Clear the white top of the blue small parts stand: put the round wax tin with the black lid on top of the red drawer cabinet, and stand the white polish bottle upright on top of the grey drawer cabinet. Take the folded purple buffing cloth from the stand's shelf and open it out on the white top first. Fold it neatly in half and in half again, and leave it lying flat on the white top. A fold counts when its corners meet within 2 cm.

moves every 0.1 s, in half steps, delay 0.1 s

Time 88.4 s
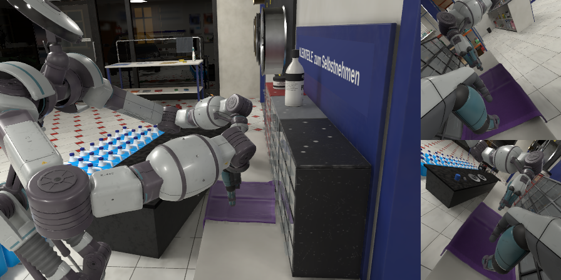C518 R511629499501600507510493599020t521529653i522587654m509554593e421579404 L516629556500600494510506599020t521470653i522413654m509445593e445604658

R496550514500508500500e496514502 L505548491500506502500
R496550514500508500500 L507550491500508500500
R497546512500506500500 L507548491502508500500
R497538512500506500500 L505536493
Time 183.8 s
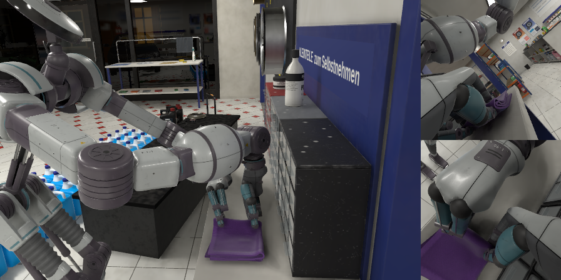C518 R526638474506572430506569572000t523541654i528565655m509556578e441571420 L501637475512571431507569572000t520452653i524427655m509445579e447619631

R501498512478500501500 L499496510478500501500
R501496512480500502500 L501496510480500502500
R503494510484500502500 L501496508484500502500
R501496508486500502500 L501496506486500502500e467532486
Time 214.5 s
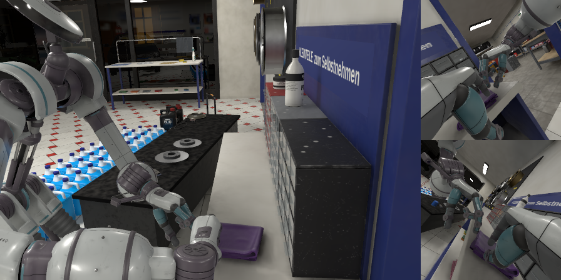C518 R495636443519579559510439578002t522541653i524575655m509554593e378589385 L474641462543585469431553549053t522493653i521392654m509446593e411652596

hold
hold
R498502504 L505514495
R495504505 L511528489
R495504507 L514536488
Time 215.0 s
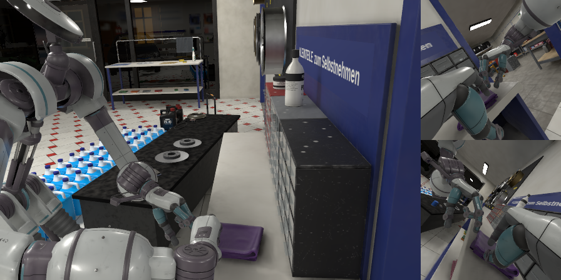C518 R494636443519579559510439578002t522541653i524575655m509554593e377589385 L475644460542585469431552549053t522493653i521392654m509446593e411653596

R495504505 L511530491
R495504507 L508526497
R495504507 L504520498
R495504507 L502516500
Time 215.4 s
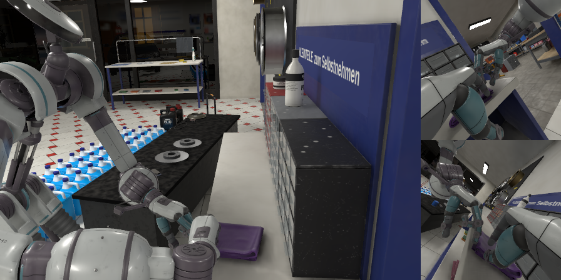C518 R493637444519579559510439578002t522541653i524575655m509554593e376589385 L476648459542585469431552549053t522493653i521392654m509446593e409653596

R495504505 L500512500
R498502504
L500502500
hold
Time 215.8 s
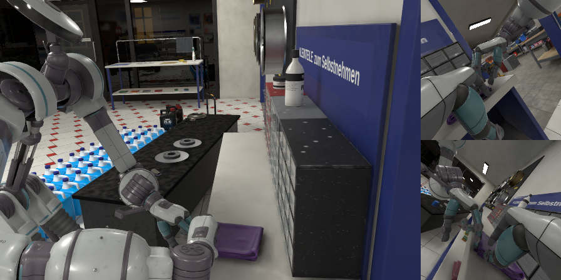C518 R493637445519579559510439578002t522541653i524575655m509554593e376589385 L476650459543585469431553549054t522493653i521391654m509446593e409654596

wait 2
R500502504 Li500501501
R501504508
R501504510
R501502508
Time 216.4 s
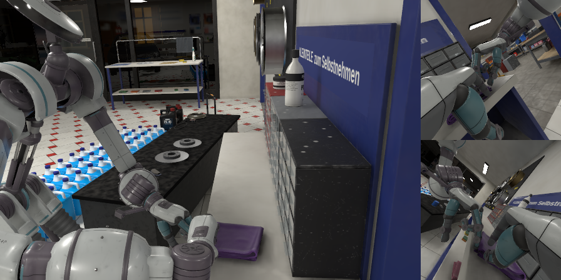C518 R493638447519579559510439578002t522541653i524575655m509554593e376589385 L476650459543585469431553549054t521492653i521391655m509446593e409654596

R501500508
R501500508 Li500502500
R501500508
R501500508
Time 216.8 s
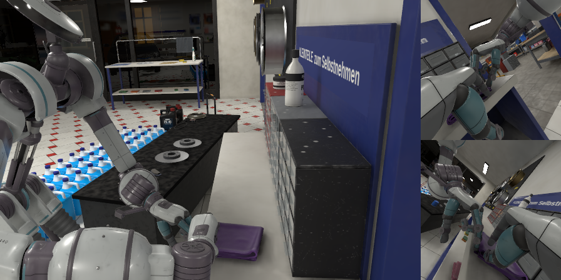C518 R493638448519579559510439578002t522541653i524575655m509554593e376590385 L476650459543585469431553549054t521492653i521391655m509446593e409654596

R501500508 Li500502499
R501500508
hold
hold
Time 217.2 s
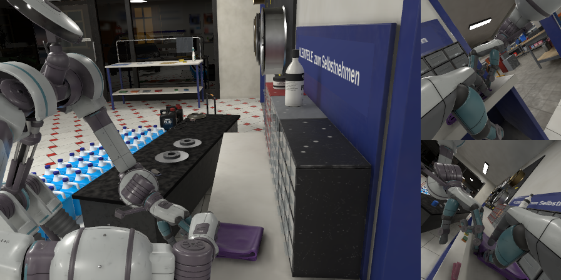C518 R493638450519579559510439578002t522541653i524575655m509554593e376590386 L476650459543585469431553549053t521492653i521392654m509446593e409654596

hold
R500500504
R497500506 Li500502501
R497500508
R497500506
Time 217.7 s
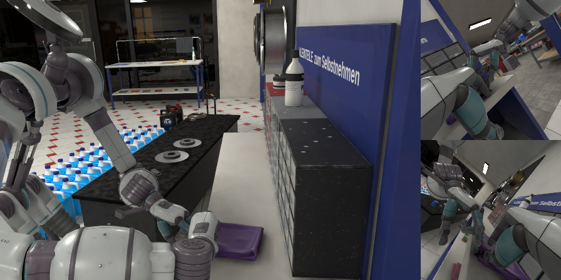C518 R492638451519579559510439578002t522541653i524575655m509554593e376590385 L476650459543585469431553549053t521492653i521392655m509446593e409654596

hold
hold
R499500494
R499498490
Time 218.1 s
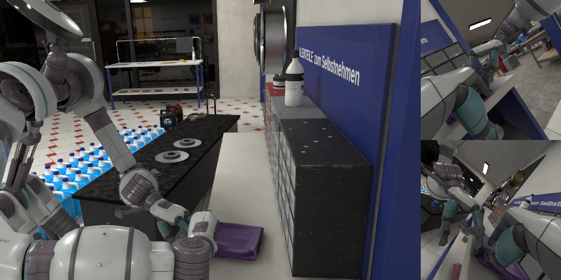C518 R492638451519579559510439578002t522541653i524575655m509554593e376590385 L476650459543585469431553549053t521492653i521392655m509446593e409654596

R500498482
R501498476
R499500474e498490496
R498500480 Li501501500
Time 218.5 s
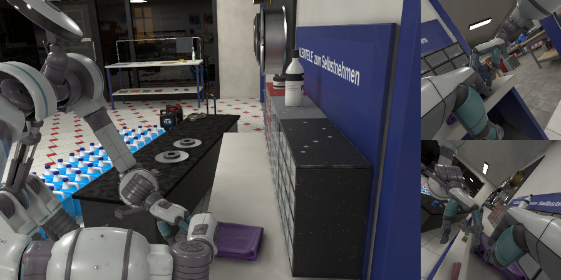C518 R492637447519578559510439578002t522541653i524575655m509554593e375589385 L476650459543585469431553549053t521492653i521392655m509446593e409654596

R501500488
R502500496
Li500501500
hold
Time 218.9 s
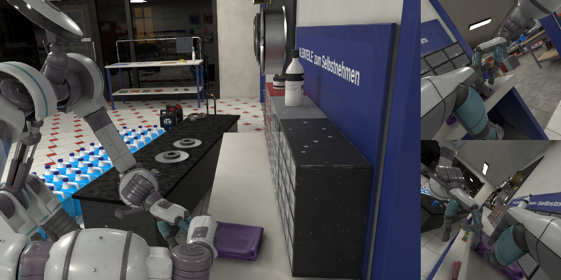C518 R492638445519579559510439578002t522541653i524575655m509554593e376589385 L476650459543585469431553549053t521492653i521392655m509446593e409654596

hold
R502498496 L498492500
R505494491 L494482503e510496501
R507492489 L489470507
R507492489 L486464514i500499500
R507494489 L486458514
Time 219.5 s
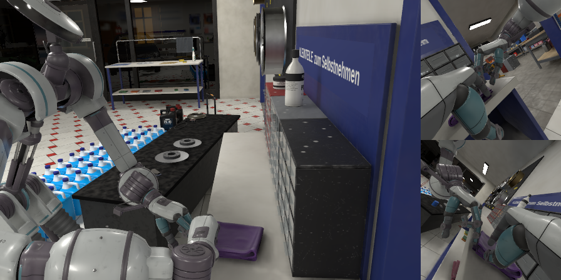C518 R494636443519579559510439578002t522541653i524575655m509554593e377589385 L474645461543585469431553549053t521492653i521393655m509446593e410653597

R507494489 L488464515
L493478507
hold
hold
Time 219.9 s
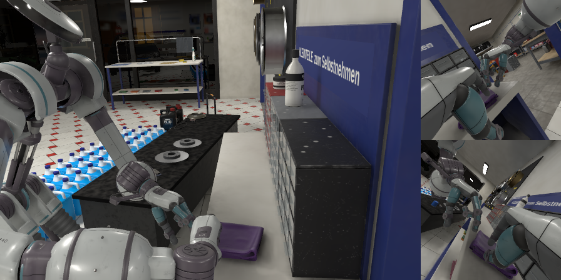C518 R494636442519579559510439578002t522541653i524575655m509554593e377589385 L473640463543585469431553549053t521492653i521392655m509446593e410653597

hold
R497482492t500497500i500503500 L496480514t500504500i500496500e511494511
R494462485t500493500i499507500 L492458529t500507500i500493500
R491440475t500490500i499510500 L490436549t500510500i500490500
R485432472t500489500i498511500 L488432565t500511500i500489500
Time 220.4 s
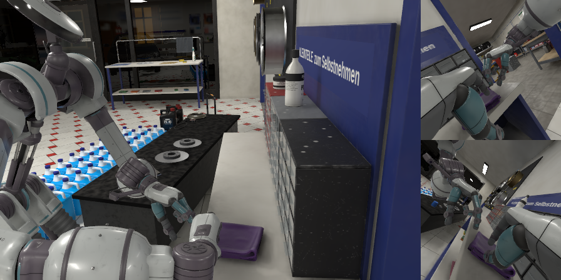C518 R494631440519579559510439578009t521537653i523579655m509554593e376585384 L472635466543585469431553549061t521497653i521387655m509446593e412652600

R480422463t500489500i499511500e476454479 L495432580t500511500i500489499e520488553
R475422459t500489500i499511500e471450476 L497438590t500511499i500491498e522484565
R467424456t500488500i499511500e464448478 L504446599i500494498e519482577
R461426453t500488500i499511500e460450479 L508452606t500504499e514480586
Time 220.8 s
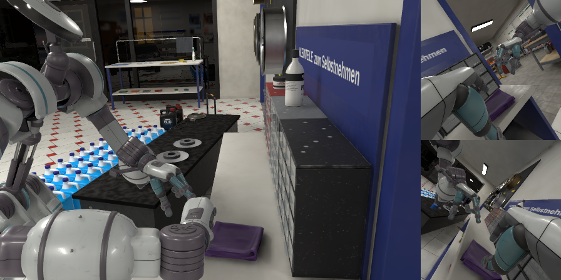C518 R489616432519579559510439579029t521524653i522593655m509554593e370576379 L471622482543585469431553549081t521511653i521373654m509446593e416649612

R459426453t500488500i499511500 L509454608e511478592
R463434457502500500500t500488500i500511500 L508458604e507476590
R472448466t500488500i500511500 L508466584e505478573
R479464475t500489500i500511500 L507476561e504482555
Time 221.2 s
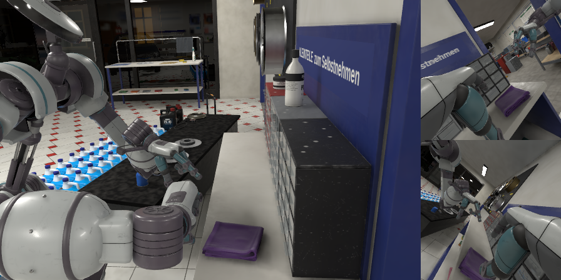C518 R482601423519578559510439578050t521509654i521607655m509554593e362566376 L472613503543585469431553549085t521514652i521371653m509446593e417645630

R490482487t500489500i500511500 L504488533
Rt500489500i500511500
Rt500489499i500511498
Rt500489498i500510498
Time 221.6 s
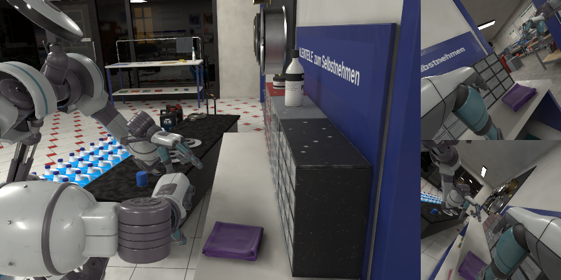C518 R480598421519578559510438578074t521493653i521623655m509554593e361565375 L473611509543585469431553549085t521514652i521371653m509446593e417643633

hold
hold
hold
hold
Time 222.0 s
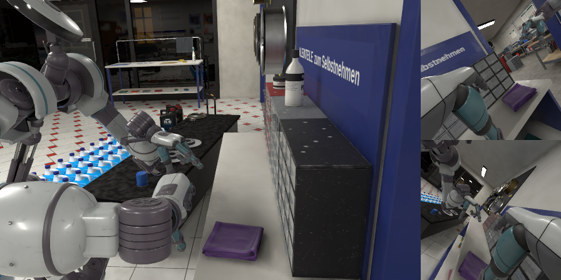C518 R480598421519578559510438578085t521486652i521629653m509554593e361565375 L473611509543585469431553549085t521514652i521371653m509446593e418643633

hold
hold
hold
hold
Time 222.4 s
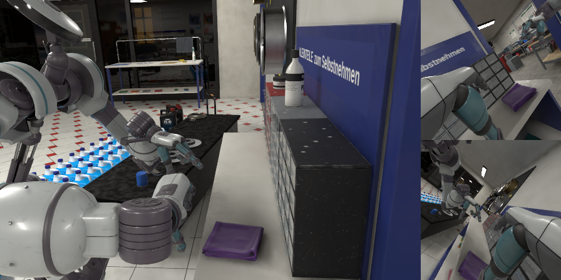C518 R480598421519578559510438578085t521486652i521629653m509554593e361565375 L473611509543585469431553549085t521514652i521371653m509446593e418643633

hold
hold
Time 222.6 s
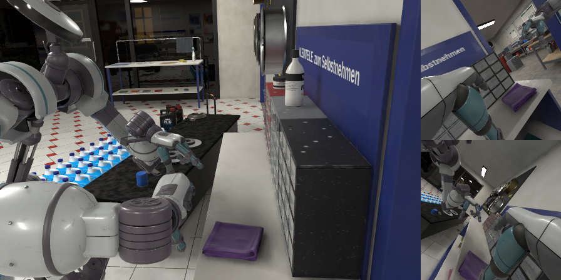C518 R480598421519578559510438578085t521486652i521629653m509554593e361565375 L473611509543585469431553550085t521514652i521371653m509446593e418643633

hold
hold
hold
hold
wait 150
done
